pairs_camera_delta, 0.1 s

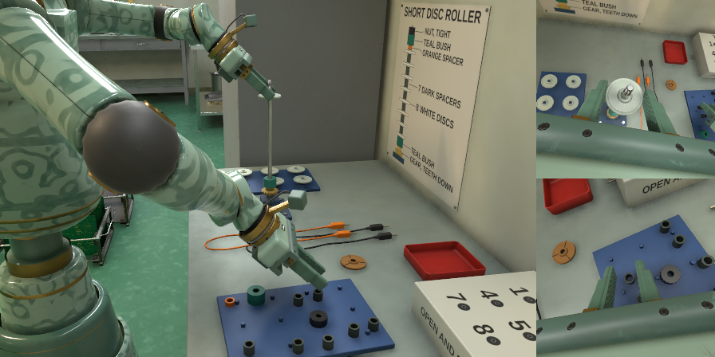R 85 165 785, 72 64 26, 0 36 -93, 29. L 2 -195 1038, 73 65 23, -2 36 -93, 50. Base. Camera 501, 0 -93 -37

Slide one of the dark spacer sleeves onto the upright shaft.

R: position x=-1 y=+17 z=+7 | L: position x=+0 y=+37 z=+15 rotation rx=+0.0 ry=+0.0 rz=+0.1 grip=-3
